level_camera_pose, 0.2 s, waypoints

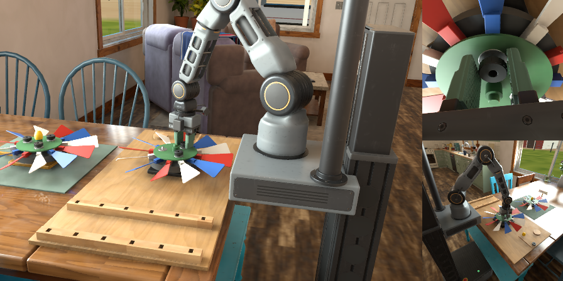R -72 500 1307, -1 100 1, 86 1 -51, 32. Base. Camera 1353, 1 35 94, 100 -4 0
R482625577499600501586501449032 B500500500

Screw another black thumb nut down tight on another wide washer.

R482625577499600500600501495032
